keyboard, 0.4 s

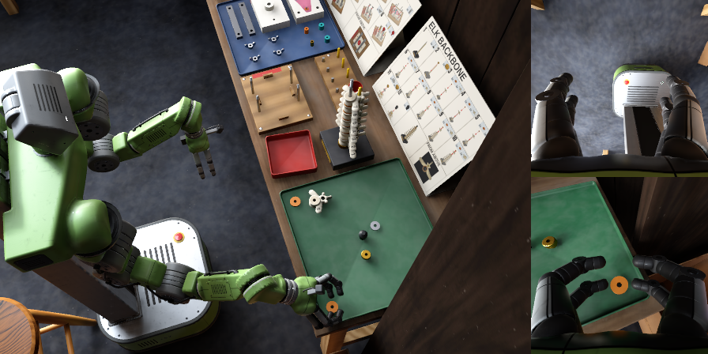R 96 1333 331, 79 60 -5, -6 0 -100, 33, tips 18 -24 131, 18 25 131, -18 25 131, -18 -24 131. L -315 1481 876, 0 100 0, 28 0 -96, 126, tips 18 74 147, 18 -74 147, -18 -74 147, -18 74 147. Base. Camera 2196, -6 88 47, 100 7 0

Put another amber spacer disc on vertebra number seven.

R> d1 f18 w1 x11 thumb 0 6 0 index 0 -5 0 middle 0 -5 0 ring 0 5 0
